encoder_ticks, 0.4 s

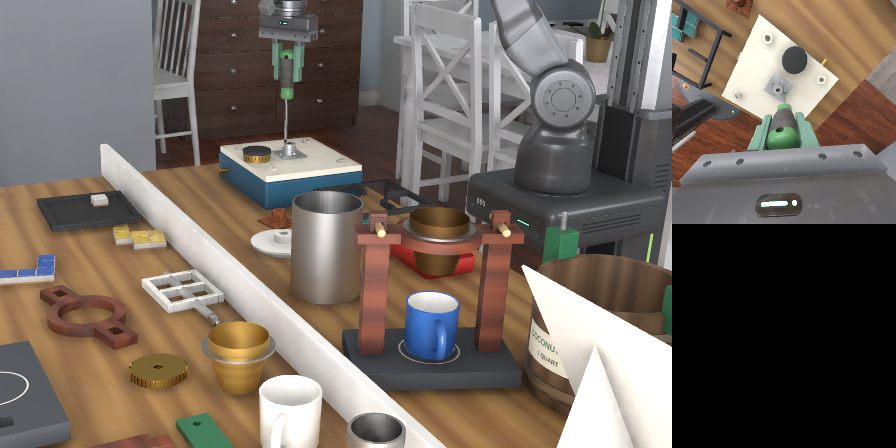R joints 39 37 72 0 71 102, 441 -397 1016, 0 0 -100, 62 -78 0, 33. Torso joints 453. Base. Camera 1314 1323 1403, -47 -81 -34, -87 49 4
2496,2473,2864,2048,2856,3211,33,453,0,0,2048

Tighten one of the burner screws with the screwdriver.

2498,2472,2865,2047,2855,2590,0,453,0,0,2048
